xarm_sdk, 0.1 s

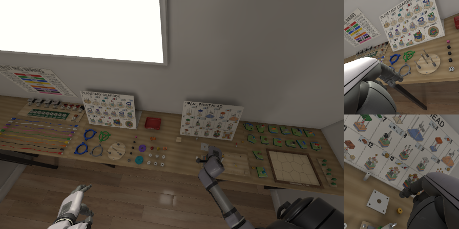R 288 -347 119, -1 -6 -100, 64 -77 4, 70, tips 15 -12 123, 26 102 126, 5 44 75, -11 40 66, -27 38 59. L 369 320 271, 0 0 -100, -100 0 0, 96, tips 15 12 123, 26 -105 124, 5 -106 125, -16 -106 122, -40 -102 103. Base. Head -28 58. Camera 221 -32 961, 47 -25 -85, -47 -88 0
right.set_servo_cartesian([288.2, -347.2, 118.7, 177.9, 2.8, 39.8])
right.set_gripper_position(618)
right.move_thumb(14.9, -12.0, 122.8)
right.move_index(25.6, 102.0, 125.5)
right.move_middle(5.0, 43.7, 74.6)
right.move_ring(-11.3, 40.2, 65.8)
right.move_little(-27.1, 38.0, 59.2)
left.set_servo_cartesian([369.2, 319.7, 271.1, -180.0, 0.0, -90.0])
left.set_gripper_position(850)
left.move_thumb(15.0, 12.0, 123.1)
left.move_index(25.9, -105.4, 124.4)
left.move_middle(5.0, -106.2, 125.3)
left.move_ring(-16.1, -106.3, 121.7)
left.move_little(-39.7, -102.0, 103.2)
base.move(0.0, 0.0, 0.0)
head.move(-28.0, 58.0)

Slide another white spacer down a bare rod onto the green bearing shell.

right.set_servo_cartesian([286.4, -351.8, 124.7, 178.0, 2.6, 41.8])
right.set_gripper_position(516)
right.move_thumb(14.9, -2.0, 124.3)
right.move_index(25.1, 99.0, 125.5)
right.move_middle(5.0, 43.4, 74.9)
right.move_ring(-11.5, 40.2, 65.9)
right.move_little(-27.4, 38.0, 59.3)
left.set_servo_cartesian([369.3, 319.6, 270.9, -180.0, 0.0, -90.0])
